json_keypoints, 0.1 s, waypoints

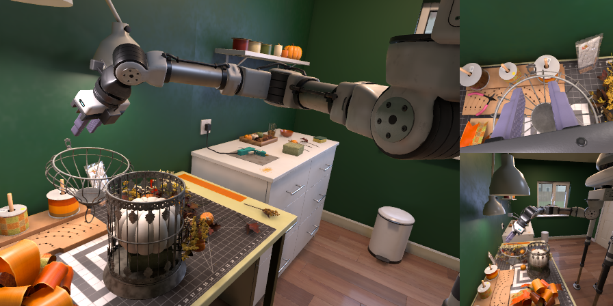R 877 234 316, 65 21 -73, 31 -95 1, 30. Camera 160 476 497, 65 -70 -29, -71 -70 10
{"arm": {"points": [798.6, 208.7, 403.2, 869.0, 257.5, 315.5, 884.7, 209.7, 315.9]}}

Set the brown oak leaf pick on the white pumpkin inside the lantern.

{"arm": {"points": [707.7, 135.8, 400.0, 761.4, 173.6, 296.5, 772.4, 124.6, 296.5]}}
